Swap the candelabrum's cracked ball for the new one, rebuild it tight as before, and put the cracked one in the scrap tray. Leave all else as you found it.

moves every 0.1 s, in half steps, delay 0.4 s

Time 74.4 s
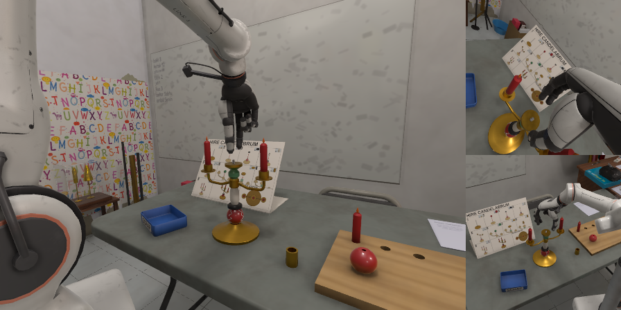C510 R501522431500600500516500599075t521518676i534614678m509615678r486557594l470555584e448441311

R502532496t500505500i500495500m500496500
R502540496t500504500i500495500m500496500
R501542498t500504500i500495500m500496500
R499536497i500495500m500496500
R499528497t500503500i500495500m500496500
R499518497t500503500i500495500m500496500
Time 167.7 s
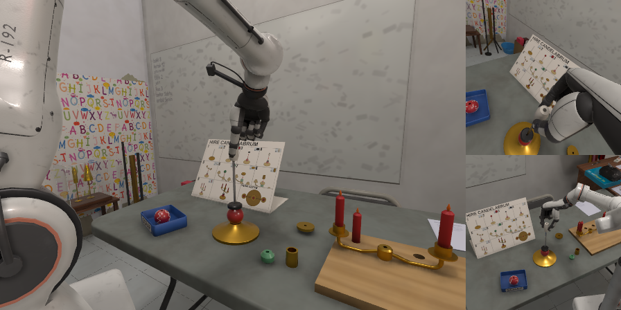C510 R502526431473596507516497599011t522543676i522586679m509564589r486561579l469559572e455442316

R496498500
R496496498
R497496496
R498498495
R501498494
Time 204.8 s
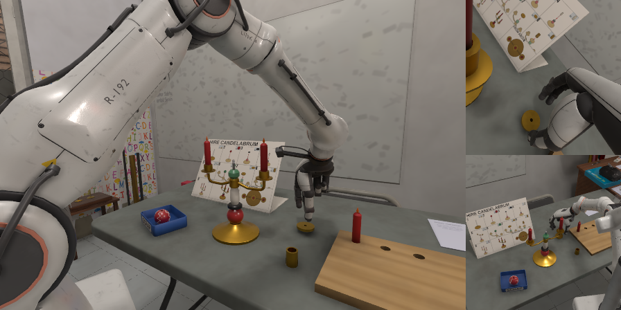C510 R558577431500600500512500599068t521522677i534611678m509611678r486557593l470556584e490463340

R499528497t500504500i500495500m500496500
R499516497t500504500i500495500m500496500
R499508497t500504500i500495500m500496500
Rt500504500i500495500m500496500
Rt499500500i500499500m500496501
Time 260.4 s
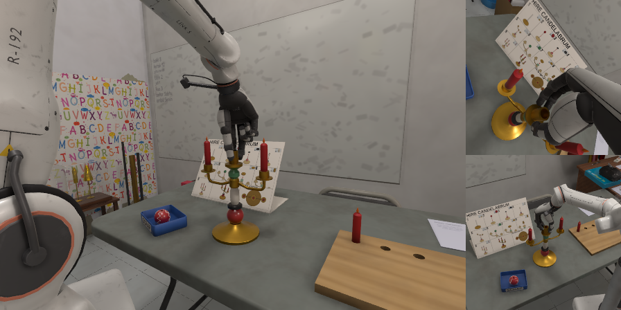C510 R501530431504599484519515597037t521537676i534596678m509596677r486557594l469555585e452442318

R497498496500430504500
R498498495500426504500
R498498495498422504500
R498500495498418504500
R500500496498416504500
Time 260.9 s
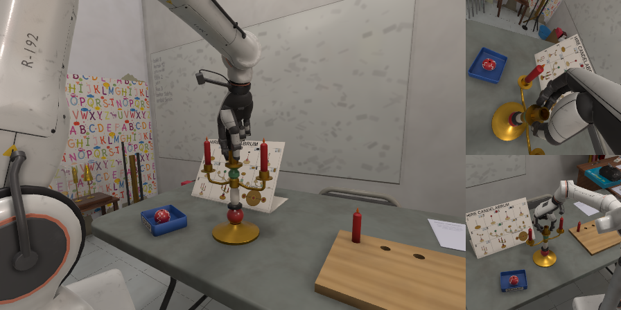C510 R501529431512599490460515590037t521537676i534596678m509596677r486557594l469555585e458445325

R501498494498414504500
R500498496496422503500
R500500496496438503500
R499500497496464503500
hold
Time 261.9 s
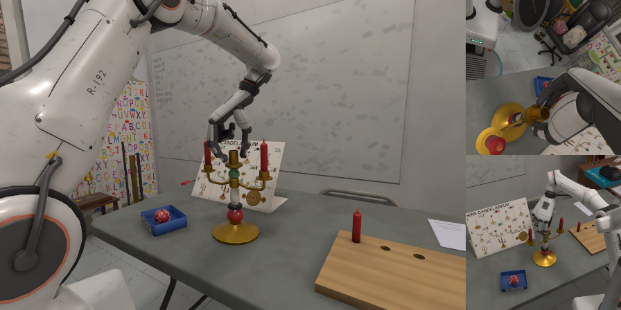C510 R501529431514599507401514498037t521537676i534596678m509596677r486557594l469555585e470456345

R499498497500506500500t500504500
R499498497502504501500t500504500i500495500m500496500
R500496496502504501500t500504500i500495500m500496500
R500496496500504500500t500499500i500495500m500496500
Ri500495500m500496500
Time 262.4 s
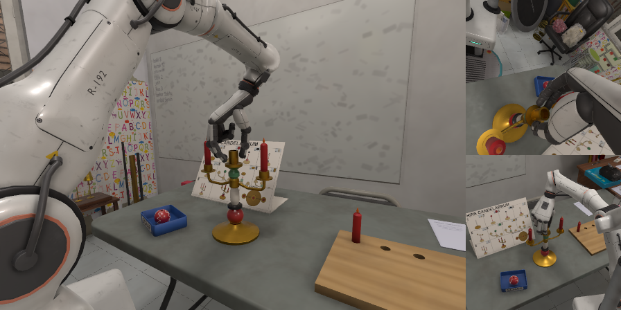C510 R500530431514599505401514501030t522540676i534592678m509592677r486557594l469555585e470456345

R499498497501502498500i499500500m500496500
R499498497501504498500m500496500
R501498498502506501500t500503500i499497500m499500500
R501498498502518501500t500506499i500495499m499499499r500500498l501501498
R501498498500536500500r500500496l501501496
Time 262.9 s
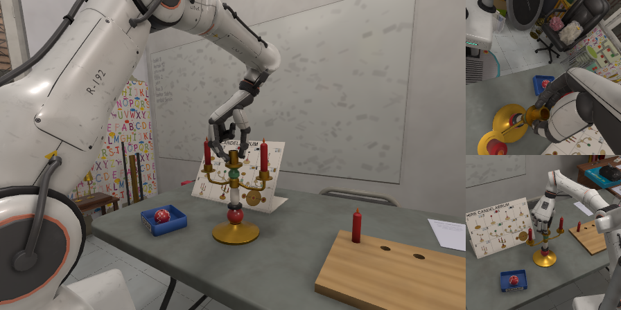C510 R500530431514599504401514504026t521540677i534587678m509588678r486557594l469555585e470455344

R501498498501560498500i499495498m500498499r500500496
R500498500501580498500t502506499m500497499r500500496l501501496
R500496500503586499500t502506499i499494499r500500496l501501497
R502496501504584497500t502508498i499494498r500500496l501501497
R503496499504582497500t502509498m500497499r500501496l500501497
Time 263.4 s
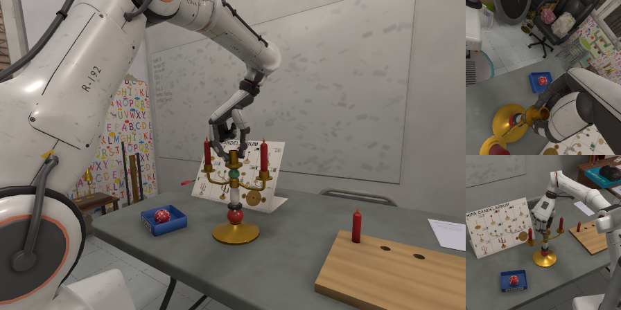C510 R500530431515599500406514532023t520542676i534586678m508587677r486557590l470556581e468452340

R501498498504578497500i498493498r500501496l500501497
R501496498505574496500r499501496l500501497
R501496498503568495500r499501496l500501497
R503498499502562496500
R504498497502560496500
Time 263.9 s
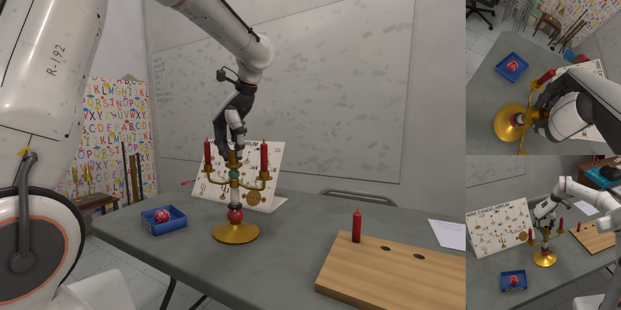C510 R501530431511599489451515586022t521543676i534586678m508586677r486557585l470558577e458445326

R504496497502560496500t503509498r500502499l500501499
R502496496502560496500
R502498496500560496500
R504498497500558496500r499502499
R504496497499558497500
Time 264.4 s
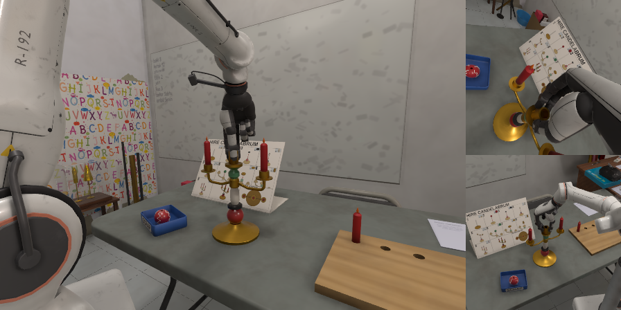C510 R501530431503599485511515598022t521543676i534586678m508586677r486558581l469559573e452442318

R502496496499562497500
R502498496499570497500
R504496497499574497500
R505496496496584498500
R503496495496596498500
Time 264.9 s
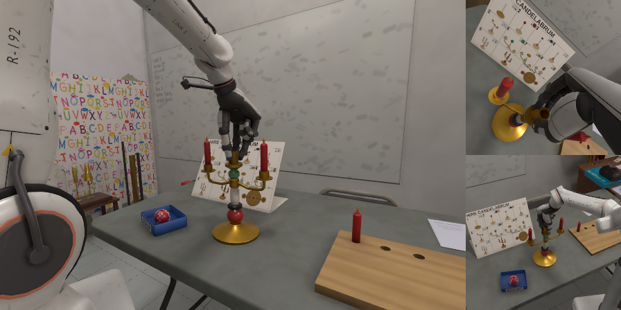C510 R501530431494599487567514573022t522542676i534586679m508585677r485561580l469560572e450442318

R503498495496604498500
R501498494498608499500
R501498494497608501500
R500498496497608501500
R498498495496606503500
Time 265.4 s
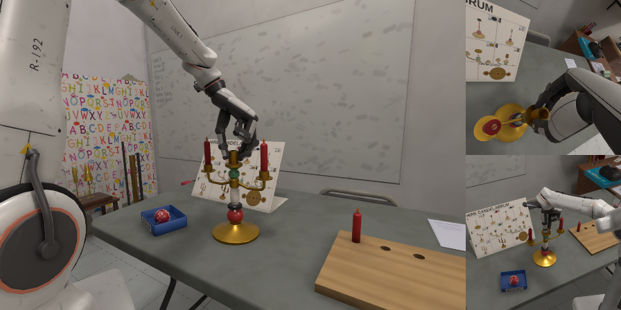C510 R501530431486599495599514508022t522542677i534586678m508585677r485561580l469560572e451445330

R498498495496604503500
R497500496498606504500
R496500495498606504500
R495500497500590504500
R492500498500570504500
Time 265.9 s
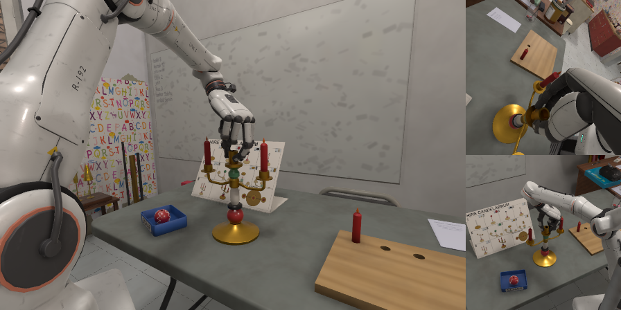C510 R501529430489599509557514419022t520542677i533585678m508586677r485561580l469560572e458456351

R492500498500542504500
hold
R494500499
hold
Rt501507498i499498499
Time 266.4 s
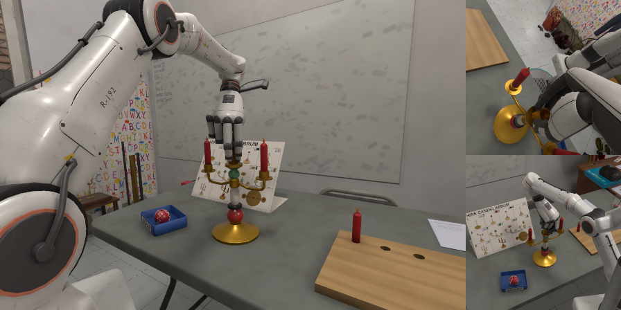C510 R502529430499599514477513404021t522543676i533583678m509588678r485561580l469560572e466464359

R494498499t500503499i500499499m500498499
Rt500499500i500501500m500501500
R494496499t500499500i500501500m500502500
R496494500502500501500t500498500i500501500m500502500
Rt499498500i500502500m500503500
Rt499495500i499505500m500505500r500499501l500499501
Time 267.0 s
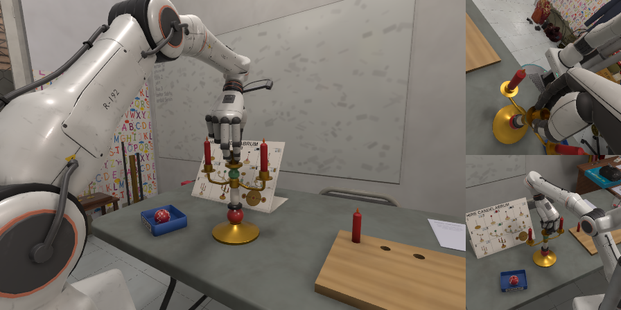C510 R502529430498599514477513404023t523542676i534584678m509588678r485561580l469560572e466464359

Rt499497500i499509500m500505500r501496504l501497504
Rt499499500i499510500r500497509l502495506
R499498497500498500500i500505500r500500507l501498505
R500496496500482500500i501500500r500499505l500499503
R502492496500462500500r500500503l500500502
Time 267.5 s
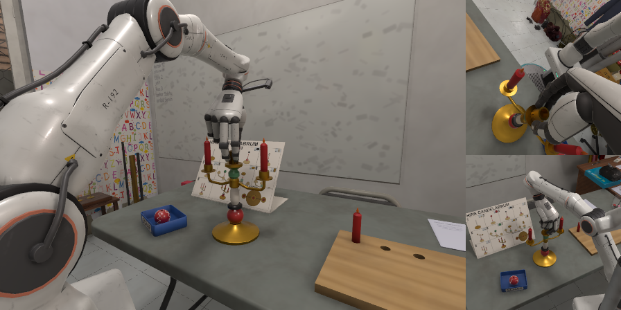C510 R501529430498599515477514404036t522537676i533593678m509595678r486558582l469558575e466464359

R502486496500444500500r500500503l501500502
R503484499500430500500r500500503l501500502
R503484499500424500500r500500503l501500502
R501484498500424500500l500500503
R501484498501436498500r500500502
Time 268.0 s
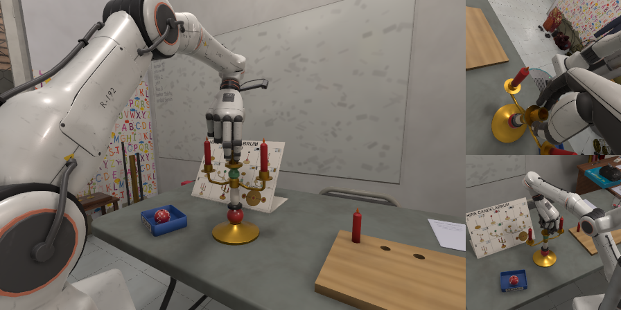C510 R501527430493599513509514401036t521538676i534595678m509595678r486558590l469556581e464462357

R501486498501452498500l501500502
R500492500501472498500l501500501
hold
hold
R500498496
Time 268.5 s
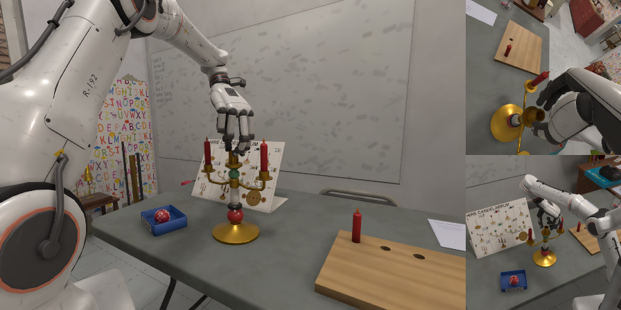C510 R501524430486599507563514424036t521538676i534595678m509595678r486558594l470556584e457455349

R500496496t500497500i500502500m500502500
R501484498500500500500i500503500m500503500
R506470501
R526468511
R549476523
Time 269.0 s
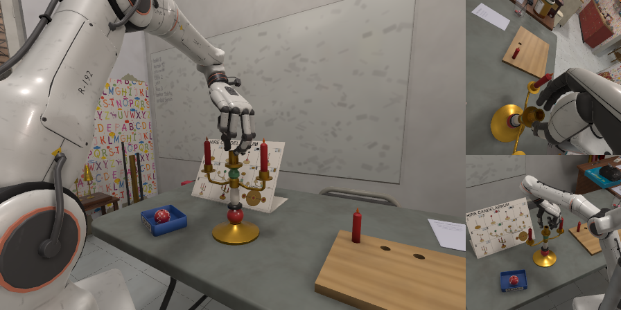C510 R501524430487599507564514424038t521537677i534596678m509596678r486558594l470556584e457454348

R575488530500494500500
R591496525500486500500
R600504512501470498500
R601510496500456496500
R597514478501444494500
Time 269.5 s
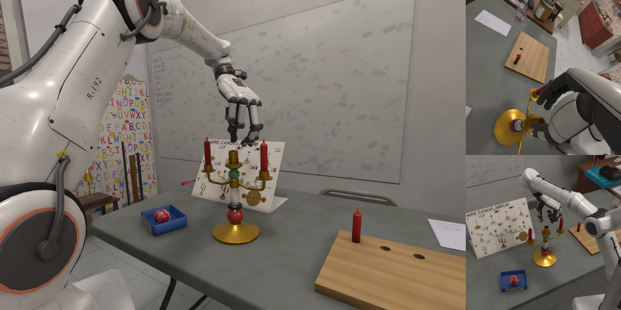C510 R511517435487599506565513426042t521535677i534598678m509598678r486558594l470556584e461460355

R589518468503440495500
R582522459505436494500
R572524457505436494500
R566526451506434492500
R566530447506430492500
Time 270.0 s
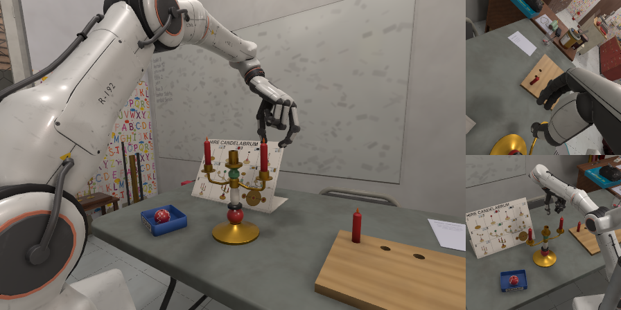C510 R538521433487599498591511460042t521535677i534598678m509598678r486558594l470556584e468458351

R564534447505432494500
R559536452507434495500
R553534455509440496500
R548528460507450495500
R544528467506456497500
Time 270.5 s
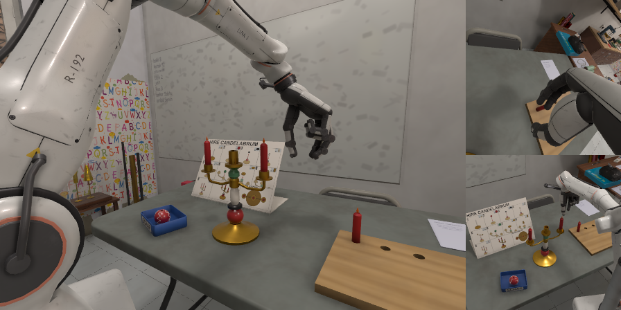C510 R557530421493600494597509523042t521535677i534598678m509598678r486558594l470556584e467449332

R541530469506458497500
R543532470507462499500
R544536471507462499500
R545538474507460499500
R545548474507460499500
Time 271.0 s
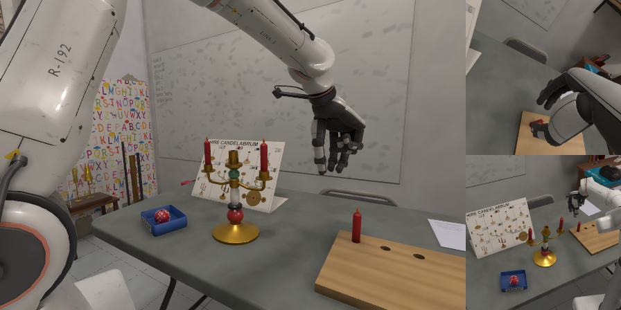C510 R571539412498600495575505567042t521535677i534598678m509598678r486558594l470556584e473449326

R546560477507460499500
R536562483504466500500
R521550491504478500500
R507530495503488499500
hold
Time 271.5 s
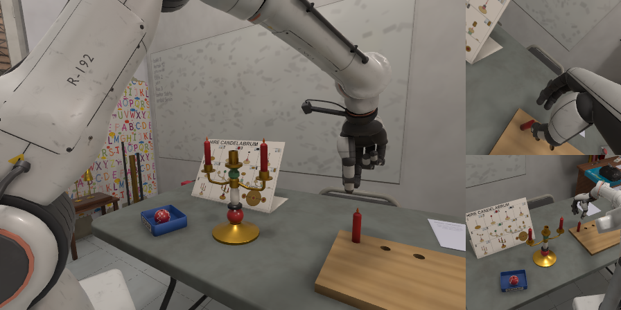C510 R583551405500600499544501590042t521535677i534598678m509598678r486558594l470556584e487456327

hold
hold
hold
hold
R497498501
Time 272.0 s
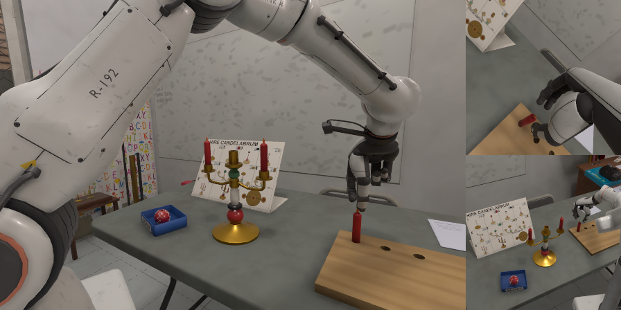C510 R586559404501600500534500594042t521535677i534598678m509598678r486558594l470556584e493460328

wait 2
R499500497t500501500i500499500m500499500
R496510498t500505500i500495500m500495500
R496520498
R498532499t500505500i500495500m500495500
R498538499t500504500i500495500m500495500
